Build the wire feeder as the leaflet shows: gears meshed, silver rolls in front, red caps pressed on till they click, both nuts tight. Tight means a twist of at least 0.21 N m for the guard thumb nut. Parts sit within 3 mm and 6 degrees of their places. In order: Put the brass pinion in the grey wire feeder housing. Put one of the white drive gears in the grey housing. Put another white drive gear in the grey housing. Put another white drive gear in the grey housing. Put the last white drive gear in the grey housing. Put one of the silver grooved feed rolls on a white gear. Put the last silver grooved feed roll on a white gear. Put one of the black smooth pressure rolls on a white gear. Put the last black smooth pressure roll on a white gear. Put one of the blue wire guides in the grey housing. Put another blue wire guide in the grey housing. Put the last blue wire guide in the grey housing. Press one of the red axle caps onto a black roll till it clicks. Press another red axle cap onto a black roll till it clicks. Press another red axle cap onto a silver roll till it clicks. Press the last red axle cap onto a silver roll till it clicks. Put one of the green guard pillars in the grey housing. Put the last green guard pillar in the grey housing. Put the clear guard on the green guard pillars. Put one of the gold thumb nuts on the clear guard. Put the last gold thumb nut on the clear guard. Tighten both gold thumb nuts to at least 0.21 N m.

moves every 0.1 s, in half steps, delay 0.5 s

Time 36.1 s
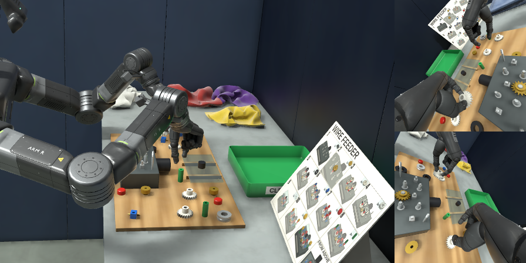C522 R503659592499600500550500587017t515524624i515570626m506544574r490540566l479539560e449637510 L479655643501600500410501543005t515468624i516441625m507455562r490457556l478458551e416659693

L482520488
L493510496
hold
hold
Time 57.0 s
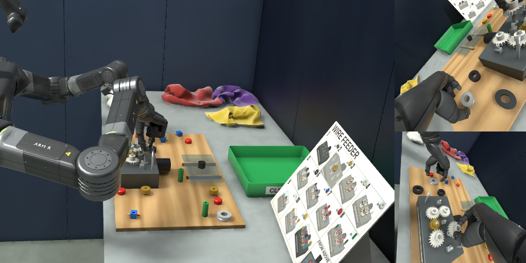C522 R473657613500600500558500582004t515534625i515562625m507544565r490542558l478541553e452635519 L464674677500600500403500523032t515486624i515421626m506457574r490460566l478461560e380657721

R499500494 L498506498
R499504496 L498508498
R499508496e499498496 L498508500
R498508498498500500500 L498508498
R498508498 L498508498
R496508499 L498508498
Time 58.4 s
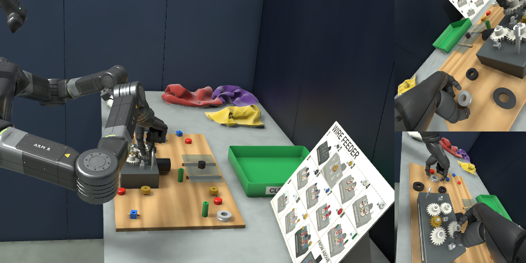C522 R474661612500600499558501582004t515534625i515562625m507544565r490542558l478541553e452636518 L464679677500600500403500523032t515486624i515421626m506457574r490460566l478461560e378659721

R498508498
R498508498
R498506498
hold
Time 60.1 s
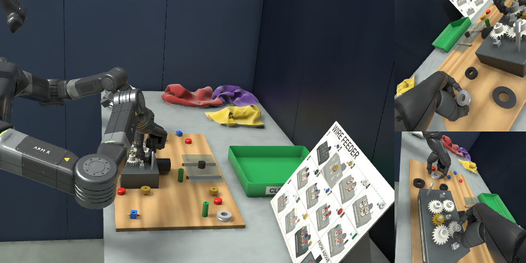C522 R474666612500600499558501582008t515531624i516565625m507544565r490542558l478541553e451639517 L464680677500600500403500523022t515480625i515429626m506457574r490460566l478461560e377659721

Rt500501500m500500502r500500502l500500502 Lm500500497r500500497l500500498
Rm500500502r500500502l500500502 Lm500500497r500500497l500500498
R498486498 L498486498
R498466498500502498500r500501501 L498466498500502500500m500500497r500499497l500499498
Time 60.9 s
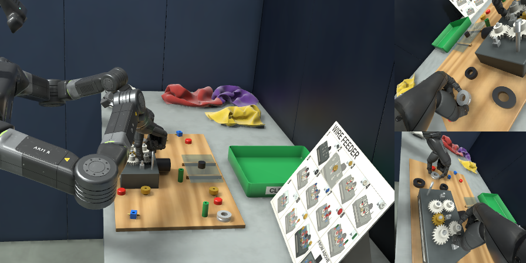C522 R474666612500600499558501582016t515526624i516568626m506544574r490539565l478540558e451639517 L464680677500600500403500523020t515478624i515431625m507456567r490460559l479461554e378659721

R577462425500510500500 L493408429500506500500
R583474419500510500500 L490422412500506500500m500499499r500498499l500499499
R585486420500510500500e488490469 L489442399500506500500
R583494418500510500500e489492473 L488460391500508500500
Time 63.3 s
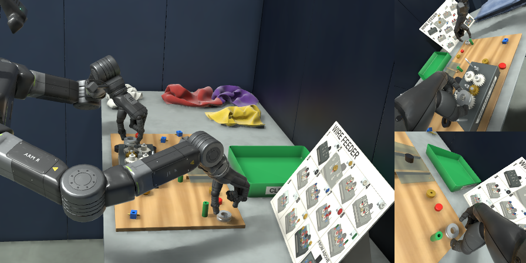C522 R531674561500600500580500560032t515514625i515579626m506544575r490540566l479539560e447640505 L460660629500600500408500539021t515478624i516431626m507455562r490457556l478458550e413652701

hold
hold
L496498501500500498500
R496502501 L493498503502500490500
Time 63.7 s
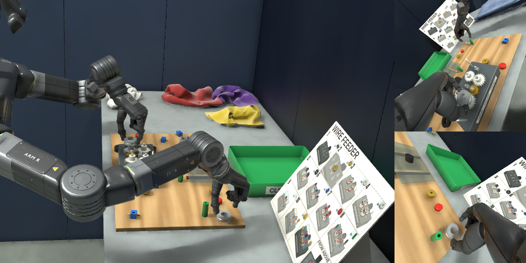C522 R531674561500600500580500560032t515514625i515579626m506544575r490540566l479539560e447640505 L461660629500600500408500539021t516478624i516431626m507455562r490457556l478458550e413652702

R496506501 L493500505504500482500
R496508501 L493504503502500480500
R498506500 L494506501501500484500
R498508500 L496506501502500490500
R498508500 L498506502
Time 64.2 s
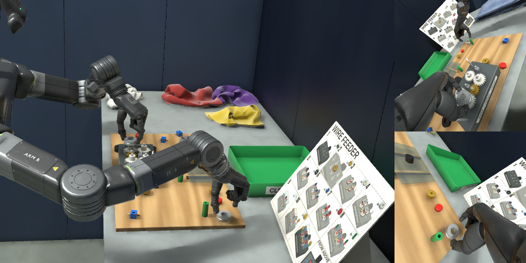C522 R531674561500600500580500560032t515514625i515579626m506544575r490540566l479539560e447640505 L460660629501600500408501539021t516478624i516431626m507455562r490457556l478458550e412652702

R498508502 L502504500
R498508502 L504502501
R498508502 L506500501498500508500
R498508500 L504500501497500516500
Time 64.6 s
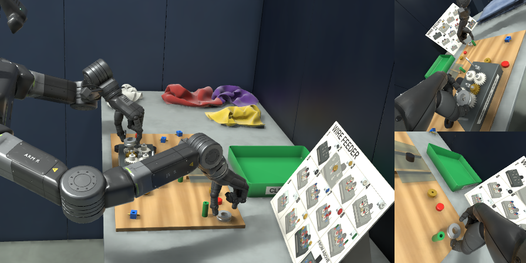C522 R530676561500600500580500560032t515514625i515579626m506544575r490540566l479539560e446641505 L460661630513599502409511539021t516478624i516431626m507455562r490457556l478458550e409654704

R498508500 L504500501496500518500t500482496
R498506500e502496500 L502500500496500518500
R498502502 L500502500497500512500
R498498500500502500500 L496502501
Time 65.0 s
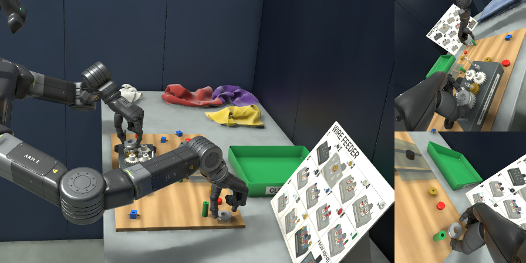C522 R530678561500600500580500560032t515514625i515579626m506544575r490540566l479539560e446642505 L461662630513599503409511540021t516479624i516431626m507455562r490457556l478458550e409655704

L496506501
L496508501
L498508500
L498508500
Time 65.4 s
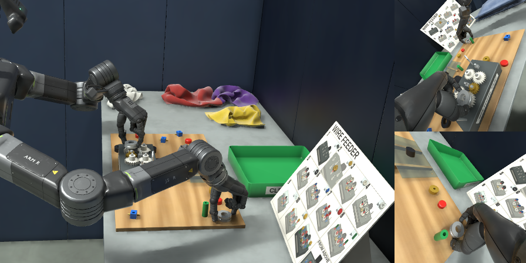C522 R530680561500600500580500560032t515514625i515579626m506544575r490540566l479539560e446642505 L461663630501600500408501539021t515479624i516431626m507455562r490457556l478458550e411654702

hold
hold
hold
Rt500506500i500494500 Lt501491498i501509498
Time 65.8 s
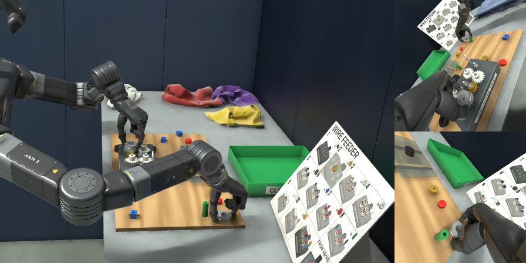C522 R530680561500600500580500560032t515514625i515579626m506544575r490540566l479539560e446642505 L461665630500600500408500539021t515478624i516431626m507455562r490457556l478458550e410655703

Lt500500499i500501500
Rt500506500i500494500 Lt500501500i500499500
Rt500505500i500493500 Lt500501500i500498500
Rt500504500i500493500 Lt500502500i500498500
Rt500504500i500493500 Lt500502500i500498500
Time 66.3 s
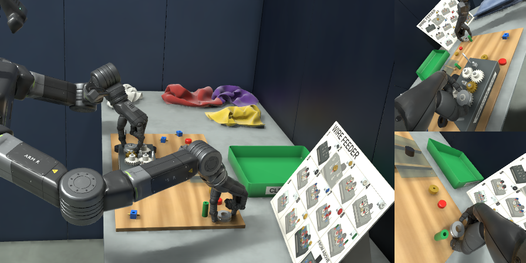C522 R530680561500600500580500560032t515514625i515579626m506544575r490540566l479539560e446642505 L461666630500600500408500539021t515478624i516431626m507455562r490457556l478458550e410655703

Rt500504499i501493499m500500499 Lt500505500i500494500m500501504r500502504l500501503
Rt501511498i502488497m500500497r500500498l500500498 Lt500503500m500502507r500501503
Rt502517496i503482495r500500497 Lt500501500m500501508r500502507l501502506
Rt502519496m500500497l501500497 Lm500501507r500500504l501501503
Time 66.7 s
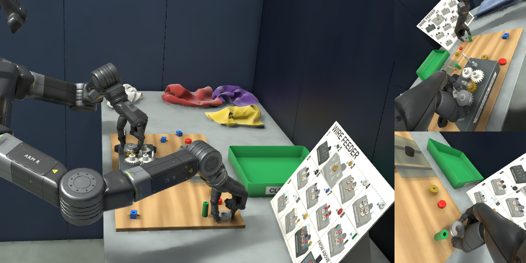C522 R530680561500600500580500560022t515521625i515572626m506544575r490540566l479539560e446642505 L461666630500600500408500539024t515481624i515429626m507455562r490457556l478458550e410655703

Rt501520495i502481495m500500497r500500497l501501497 Lm500500505r500500504
Rm500500497r500500497 Lr500500502l501501503
Rm500500497r500500497l500500498 Lr500500502
Rm500500497r500500497l500500498
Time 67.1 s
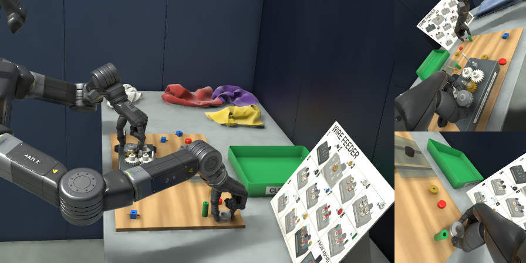C522 R530680561500600500580500560020t515521625i515570626m506544573r490540565l479539559e446642505 L461666630500600500408500539030t515485624i515423626m507456568r490458559l478459553e410655703

R498486500 L498488502r500501501l500500502
R498468502500498500500m500500497r500501497l500501498 L498472502r500501501
R492442507500496500500 L500450502t500502500i499498499
R483424515500496500500t501518496m500500497l500501498 L501432506r500501501
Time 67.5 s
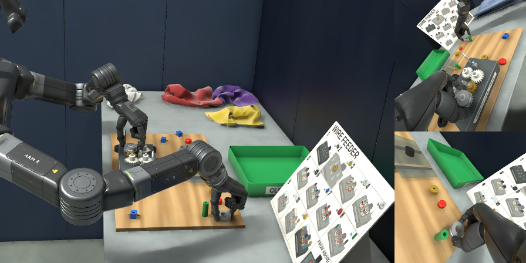C522 R530680561500600500580500560019t515522624i514569626m507544569r490540561l479540555e446642505 L461666630500600500408500539029t515484624i515423626m507457574r490459564l479461557e410655703

R468414524500496500500 L509430524
R451414537500494500500m500501498r499501499l500501499 L519440553i500499500
R437422548 L530464578
R429434556500496500500 L536486591
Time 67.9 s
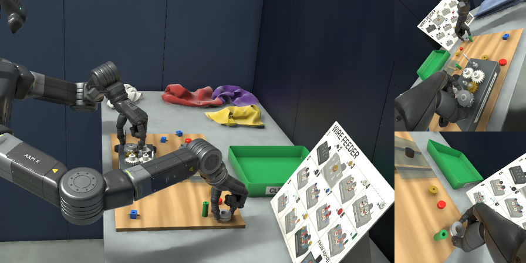C522 R530677561500600500580500560019t515522624i514570626m507544566r490541558l479540553e447640505 L461662630500600500408500539029t515484624i515422626m507456574r490459565l479461560e412653702

R421446563500494502500t501519495r500502499e502478498 L538510592
R416456566500494502500e503480503 L537530588
R412466567500494502500e505484507 L531552574
R412474567 L522570558
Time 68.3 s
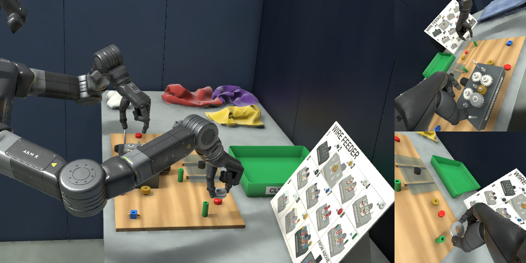C522 R523661567500600500577500563020t515522625i514569626m507545563r490541557l478541551e447634503 L464650637500600500408500539032t515486624i515420625m507456574r490460566l479461560e411646706

R412480567500496500500 L513580535
R412486567500494500500 L505576515
R412492567500494500500 L502562502
R410500567500494502500 L498546500
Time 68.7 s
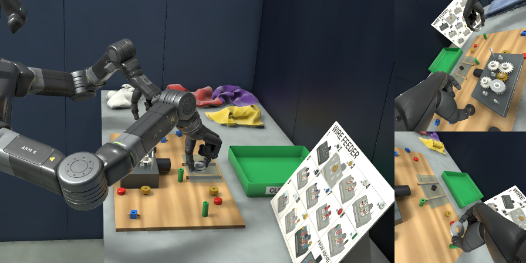C522 R507651579500600500575500566020t515522624i514570626m507545563r490543556l478541551e447630503 L471653655500600500408500539032t515486624i515420625m507456574r490460566l479461560e402648713

R410508567500494502500 L498530500
R412518567
R422528559500496500500 L498502498
R437534548502494500500e509512533
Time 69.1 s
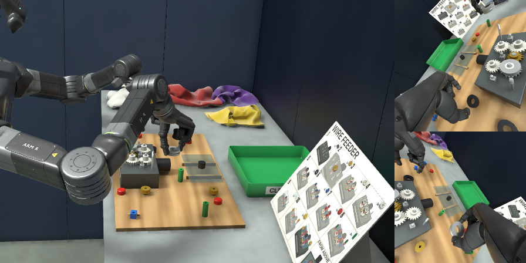C522 R489647593501600500573500568020t515522624i514570626m507545563r490543556l478541551e449629507 L474669662500600500408500539032t515486624i515420625m507456574r490460566l479461560e396655714

R457538530
R477538513500496500500
R489530504
hold
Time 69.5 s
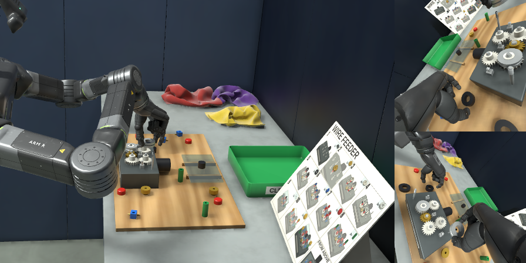C522 R471650606500600499571500570020t515522624i514570626m507545563r490543556l478541551e452630516 L474674662500600500408500539032t515486624i515420625m507456574r490460566l479461560e394657715

hold
hold
R498498498
hold
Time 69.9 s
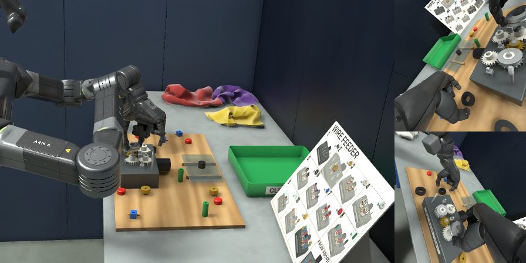C522 R463658612500600499569500573020t515522624i514570626m507545563r490543556l478541551e453634519 L474674662500600500408500539032t515486624i515420625m507456574r490460566l479461560e394657714

R499500496 L498496498
hold
hold
L498498498
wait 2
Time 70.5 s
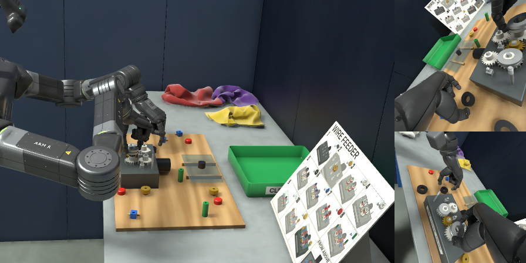C522 R463659612500600500569500573020t515522624i514570626m507545563r490543556l478541551e452634518 L474674662500600500408500539032t515486624i515420625m507456574r490460566l479461560e394657714

R497498497501500496500 L498500498
R495498497503500486500 L498504498
R492502498504500480500 L497506497
R492506498504500480500t500518495 L497508497
R494508499503500488500 L498508498
R497506497501500494500 L498508498
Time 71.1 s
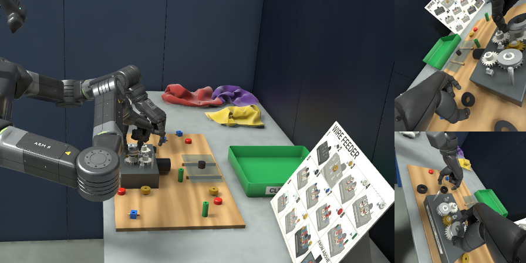C522 R463660612500600500569500573020t515522624i514570626m507545563r490543556l478541551e452634518 L474674662500600500408500539032t515486624i515420625m507456574r490460566l479461560e394657714

R500504498 L498508498
R504502499 L498508500
R506502499499500504500 L498508500
R504500499497500512500 L498508500
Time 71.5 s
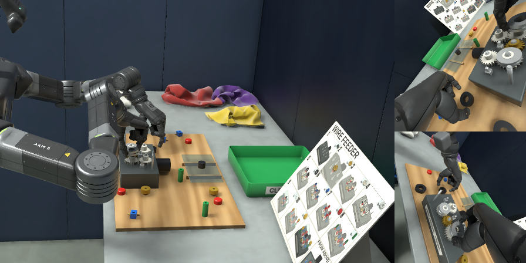C522 R463661612512599502568490573020t515522624i514569626m507545563r490543556l478541551e452636517 L474676661500600500408500539032t515486624i515420625m507456574r490460566l479461560e394658714

R504500499497500516500 L498508498
R504498499498500518500 L500508498
R502500498499500516500 L500506498
R498502498
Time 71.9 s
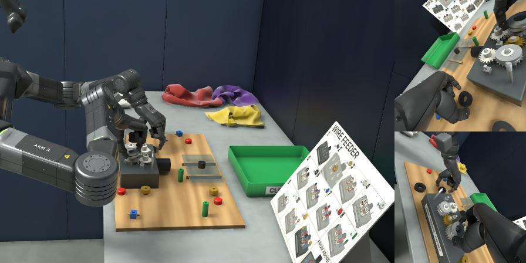C522 R463662612513599502568489573020t514522624i514569626m507545563r490543556l478541551e451637516 L474678661500600500408500539032t515486624i515420625m507456574r490460566l479461560e393658714

R496506499
R494508499
R497508497
R498508498
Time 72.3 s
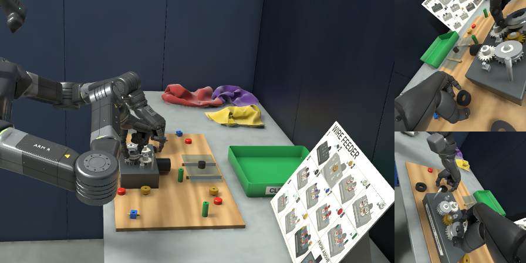C522 R464663612502600500569498573020t514522624i514569626m507545563r490543556l478541551e452637517 L474680661500600500408500539032t515486624i515420625m507456574r490460566l479461560e392659714

R498506498
hold
hold
Rt501510499i502490498 Lt500495500i500505500
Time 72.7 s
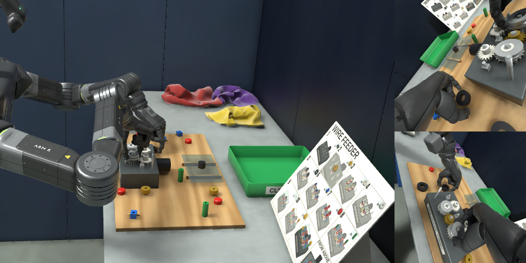C522 R463664612500600500569500573020t514522624i514569626m507545563r490543556l478541551e452638517 L474681661500600500408500539032t515486624i515420625m507456574r490460566l479461560e392659714

Rt500499500i500499500
Ri500501500 Lt500495500i500505500
Rt500499500i500502500 Lt500496500i500504500
Rt500499500i500502500 Lt500496500i500504500
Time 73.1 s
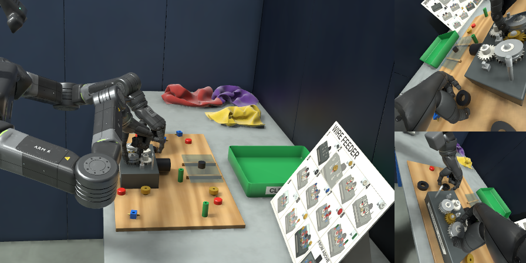C522 R464665612500600500569500573020t514522624i514569626m507545563r490543556l478541551e451638517 L474680661500600500408500539032t515486624i515420625m507456574r490460566l479461560e392659714

Rt500498500i500502500 Li500504500
Rt500494500i500507500m500499504r500498503l500499502 Lt500496500i500504500
Rt501495500m500499506r500497504l501498505 Lt500499500i500501500
Rt501498500i501504499m500500506r500498507 Lt501493499i501506499m500500499r500499499l500500499
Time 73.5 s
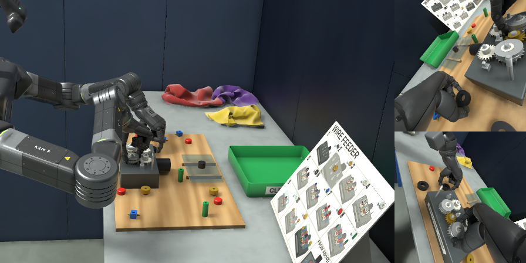C522 R464666612500600500569500573023t514520624i514571626m507545563r490543556l478541551e451638517 L474681661500600500408500539024t515480624i515426625m507456574r490460566l479461560e392659714

Rt501501500m500500506r500500504l500499502 Lt501487497i502513497m500500497r500500497l501500497
Rm500500505r500500503l500500502 Lt501483496i502516496
Rm500499505r500500502 Lm500500497r500500497l501499497
Rr500500502 Lt501483496i502517496m500500497r500500497l501500497
Rr500500502l500500502 Lm500500497r500500497
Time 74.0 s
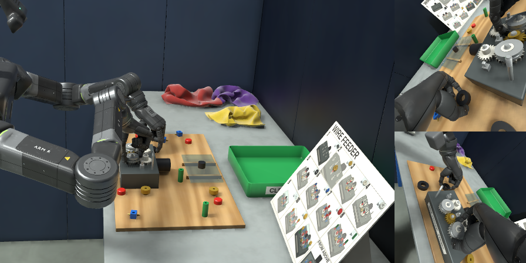C522 R463666612500600500569500573031t514515624i514578626m507544567r490541559l478540555e451638517 L474680661500600500408500539022t515479625i515428625m507456574r490460566l479461560e392659714

Rr500500502 Lm500500497r500500497l500500498
Ri500499500 Lt502483496m500500497r500500497l500500498
R498488498500502500500l501500501 L496488499
R499470496500506500500 L497470497502502500500m500500497r500499498l500499498
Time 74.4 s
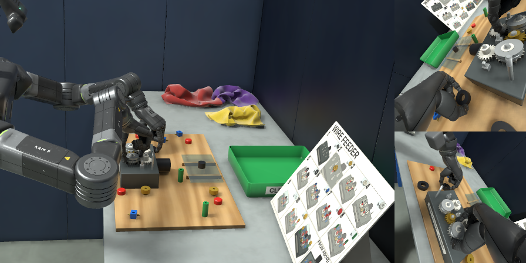C522 R464666612500600500569500573030t515516624i515578625m507543574r490541564l478539557e451638517 L474681661500600500408500539019t515477624i515429625m507456570r490460563l479461557e392659714

R501458478500514500500t500505500i500496500 L498448491502504500500
R505460450500524498500e494470470 L500430482500506500500
R507470420500532500500t500505500i500496500 L497422465500508500500m500499498r499499499l500499499e541468488
R509480400500536500500t500504500i500496500 L498420442500508500500e554466477
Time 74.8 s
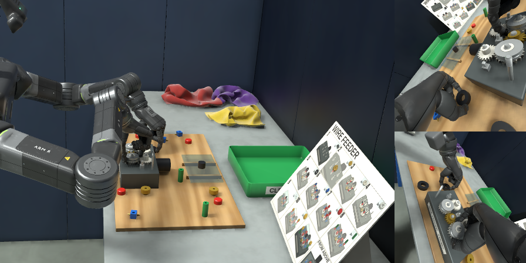C522 R463666611500600500569500573029t515516624i515577625m507543574r490541566l478539559e452638517 L474681661500600500408500539019t515477624i515430625m507456566r490460559l479461554e392659714

R509488391500536500500t500504500i500496500 L496430423500508500500
R511498390500536500500t500501500i500499500 L496444411500506500500r500499499l500499499
R511506390500536500500t500505499i500496499m500500499 L496456405500506500500
R511512392498536500500t500501500i500499500m499500500 L494468403500506500500
